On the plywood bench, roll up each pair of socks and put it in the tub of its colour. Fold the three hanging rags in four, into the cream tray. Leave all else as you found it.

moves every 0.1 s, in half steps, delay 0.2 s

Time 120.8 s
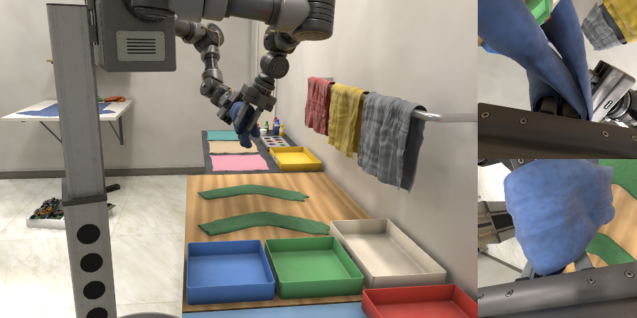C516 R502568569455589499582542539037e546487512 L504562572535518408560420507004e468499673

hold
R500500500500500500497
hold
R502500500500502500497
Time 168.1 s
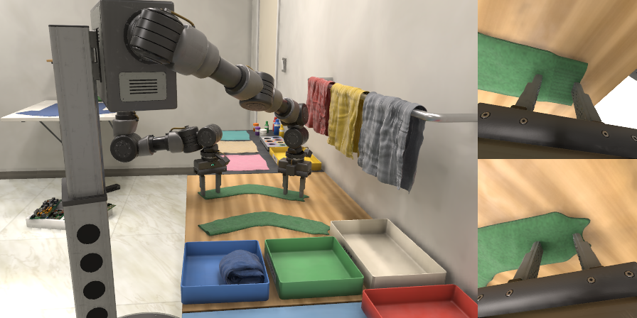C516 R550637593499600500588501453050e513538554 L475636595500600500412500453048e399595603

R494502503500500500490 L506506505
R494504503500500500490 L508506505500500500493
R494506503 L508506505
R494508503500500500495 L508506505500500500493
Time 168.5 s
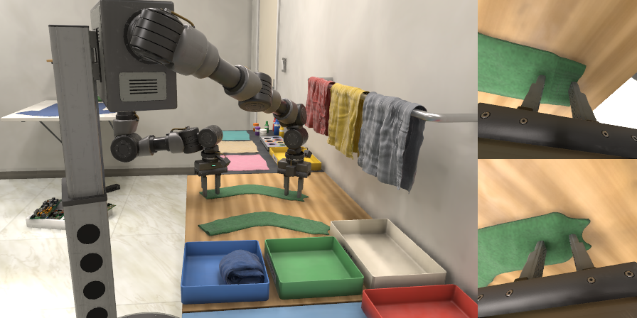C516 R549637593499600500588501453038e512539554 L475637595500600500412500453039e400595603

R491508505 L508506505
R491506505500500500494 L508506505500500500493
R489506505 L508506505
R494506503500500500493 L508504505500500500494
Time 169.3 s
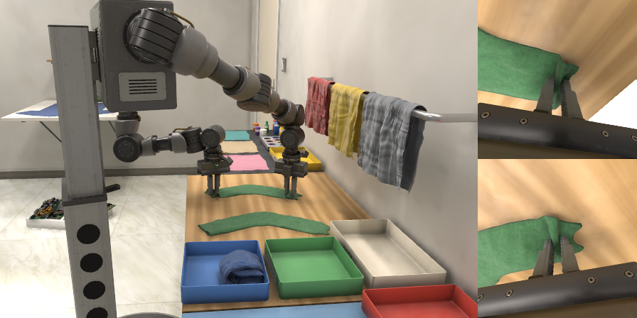C516 R547637595500600500588500453009e512539554 L478637596500600500412500453008e402595603

R490506503500500500500 L510504505
R492506503 L508506505
hold
hold
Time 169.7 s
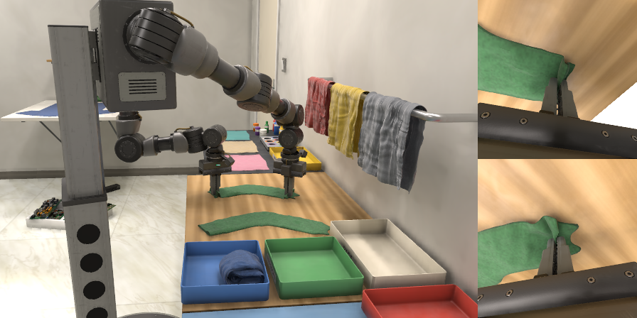C516 R546637596500600500588500453003e513538553 L479637597500600500412500453004e404595603

R496504502 L502504502
hold
hold
hold
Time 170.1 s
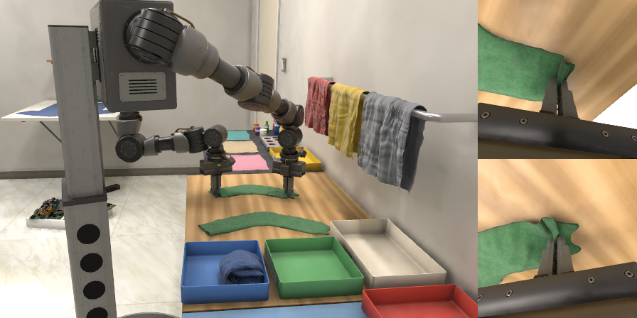C516 R545637596500600500588500453003e513538553 L480637597500600500412500453004e404595602

R496496498 L500492502
R496482500 L500480502
R496460500 L502460500500498496500
R496444500502498500500 L502446498499498492500
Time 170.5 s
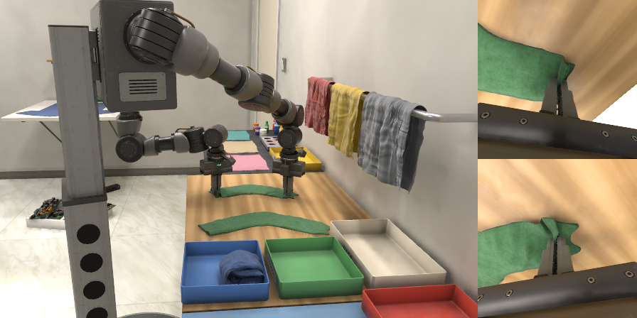C516 R545637596500600500588500453003e517538550 L480636598500600500412500453004e404595602

R496436500506496497500 L504438496498494484500
R496436504511492495500 L507438495496492476500
R495438508513490493500 L509440493495490471500
R495442510513490493500 L509442491493492469500
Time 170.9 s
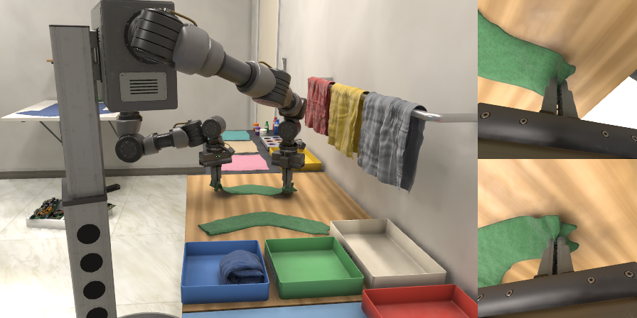C516 R544627596501600503589500455003e528532540 L480626597507600499413505451004e402595600

R495444514511490493500 L511444489493492469500
R495444514511492493500e526466476 L511444487495492471500
R495454514509492495500e520468484 L509452487496492476500
R497466510507494495500 L507466491496494482500
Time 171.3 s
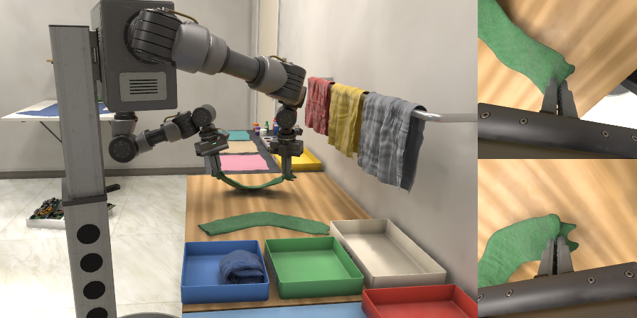C516 R543615598505599511592499461003e534527533 L483615595527596496419520445004e397594599

R497482506 L505482492497496488500
hold
hold
L500500502
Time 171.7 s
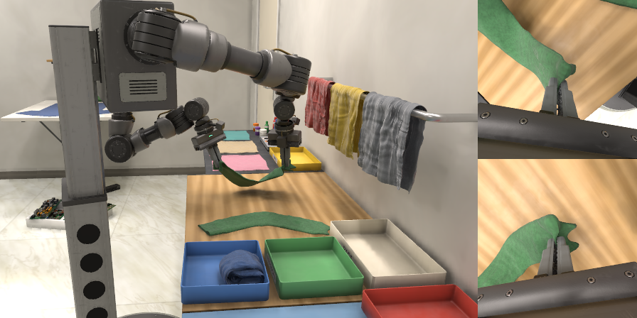C516 R542609600508599515593498463003e536524532 L484609594538593495423528442004e395595600

hold
hold
hold
B500500496
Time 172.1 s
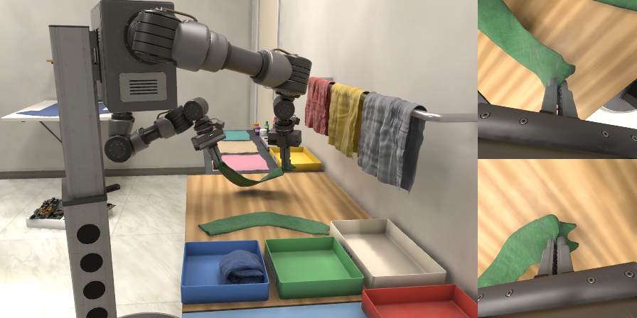C516 R542609600508599515593498463003e536524532 L484609594538593495423528442004e395595600

B500500485
B500500468
R502500496 L502500496 B500500452
R503500494502500500500 B500500439
B500500432
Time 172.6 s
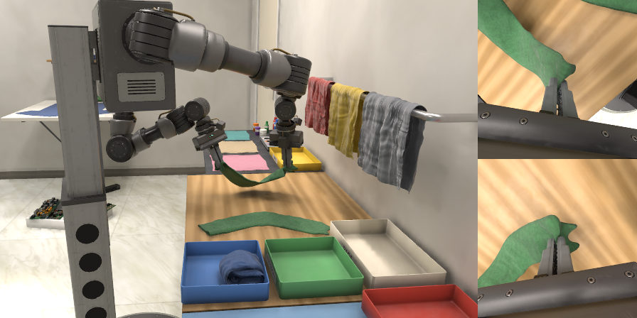C516 R545610592509599514591498458003e535524522 L486609590537592492420528447004e400595601

B500500428
L498500500500502500500 B500500429
B500500435
B500500445
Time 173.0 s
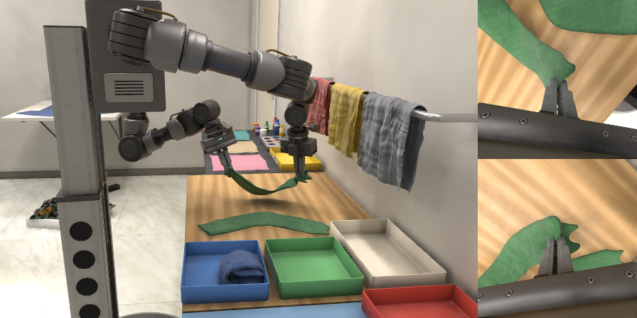C516 R553610564512598513581498441003e528524497 L495609573535593485411528463004e412595602

B500500459
B500500473
R500500504 L500500504
hold
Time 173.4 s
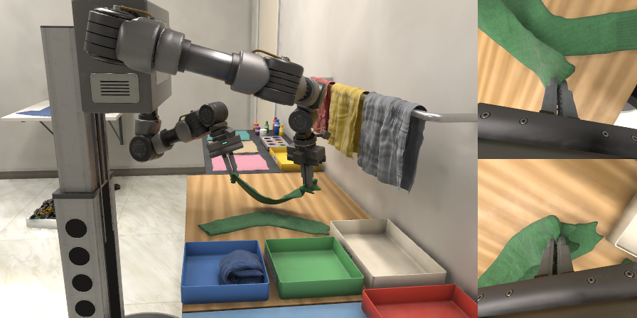C516 R554610543513598511571498430003e521524482 L498609561532593480407528478004e420595602

hold
L500498500500498500500
hold
hold
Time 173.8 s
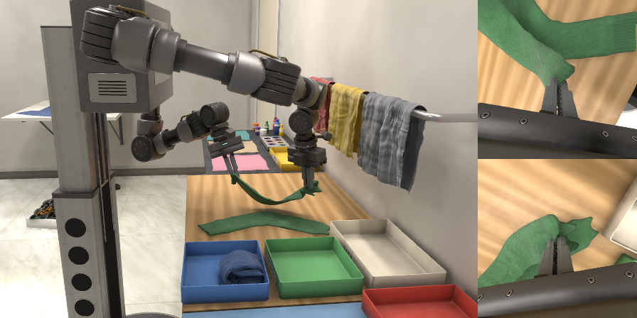C516 R554610542514599511570498429003e521524482 L498609561532593480406528478004e419595602

hold
R500498502
hold
hold
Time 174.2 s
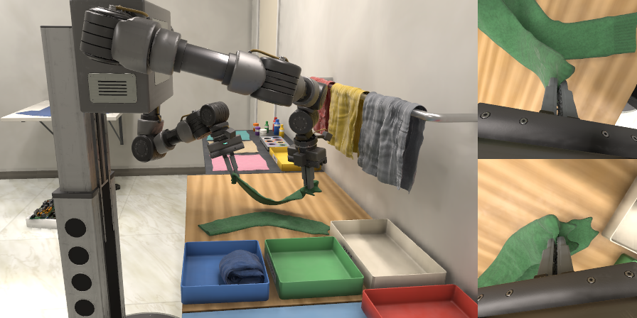C516 R554610542514598511570498429003e521524482 L498609560532593480407528478004e420595602

hold
hold
hold
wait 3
Le512502521
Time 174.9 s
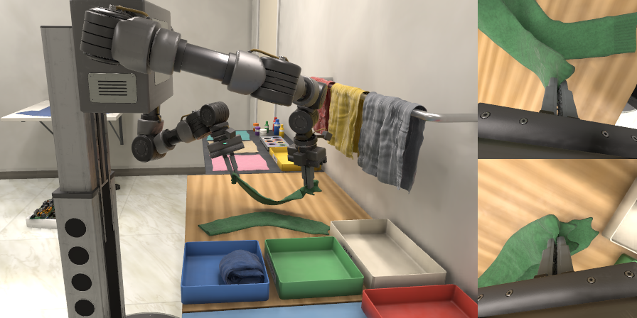C516 R554609543514598511570498429003e521524482 L498609560532593480407528478004e420595602

Le520504538
L500500500e522502540
R500500500498498500500 L497500492496498504500e511500513
R498502498498494502500 L490502479493494507500e499500488
R496506496498490502500 L483506466491492513500
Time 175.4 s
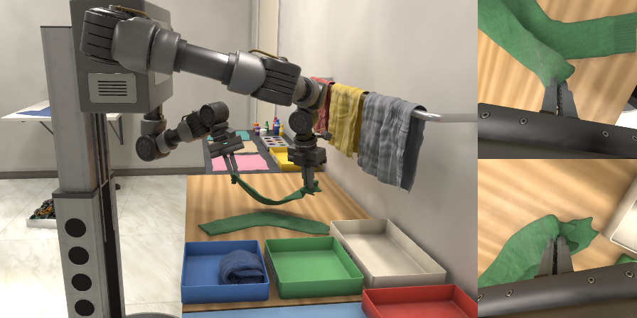C516 R554609543514598511570498429003e521524482 L498609560532593480407528477004e423595608

R497510492496486502500 L482510460489490515500
R497514492496486502500 L482514456486488517500
R497516492496486502500 L482518456486488517500
R497518492496486504500 L482518458486488517500
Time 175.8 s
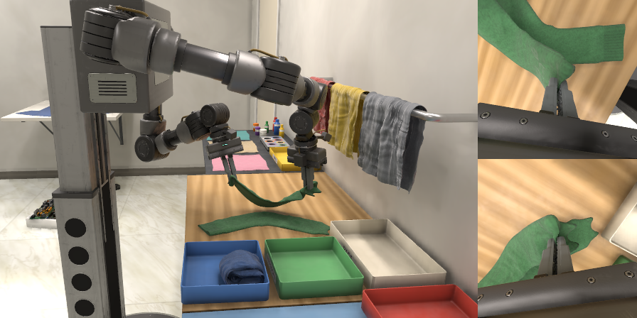C516 R554611541512599509575497434003e521524483 L495610554526594476406518470004e421595600

R497520490494486503500 L482520460486488517500
R497522490494486501500 L484520458487488515500
R495524487496486502500 L486524458490488515500e492494477
R495526485496488504500 L486528462499490512500e514502505
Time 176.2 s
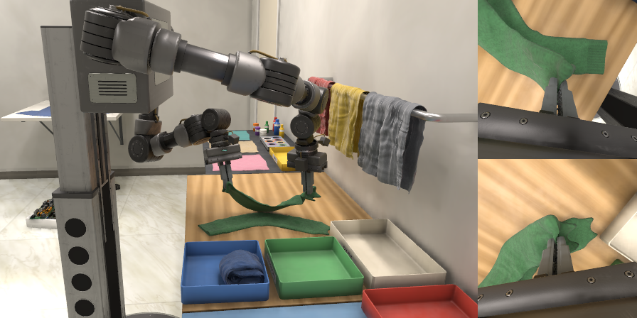C516 R553614540509599507581497442003e521525485 L492614546517593469408504462004e417593592

R495528485495490506500 L487532467507492509500
R497530488495490506500 L489534469509492507500
R497532486496492504500 L489534471509492507500
R498534484496492504500 L489536471509492507500
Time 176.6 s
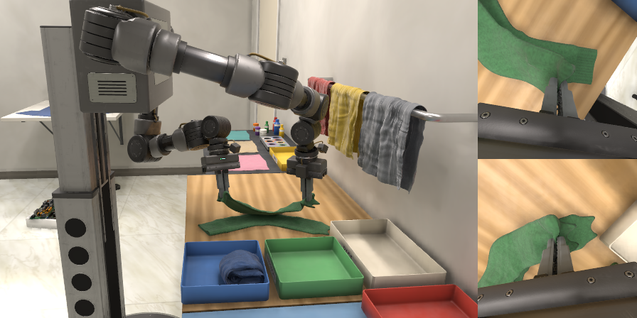C516 R552620537506600505586497448003e520527486 L489620539513595470410498456004e422594595

R496536482496492504500 L489538471511494507500
R496536482495490506500 L491540473511494509500
R498536482495490506500 L494540475511492507500
R500540484496492504500 L498538476515492508500
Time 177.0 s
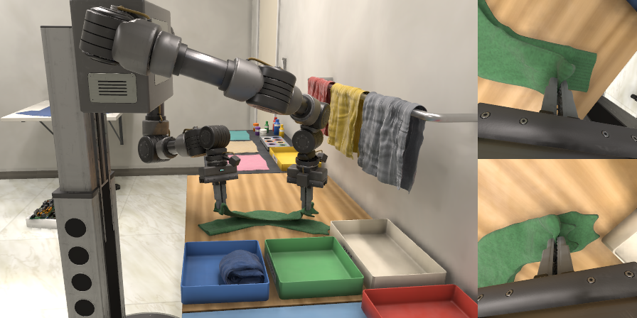C516 R552625535504600503588498453003e519530488 L488626534510597477413498451004e427595597

R502538484496494502500 L500534478517494508500
R503530488 L504526484516496506500
R505520492 L505516490512498503500
R502510496 L504508496
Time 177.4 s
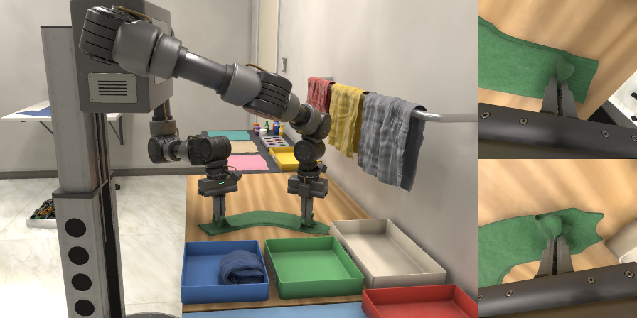C516 R552633531501600500591499458003e517535491 L487634529506599488415499447004e437594595

hold
R500500500
hold
hold
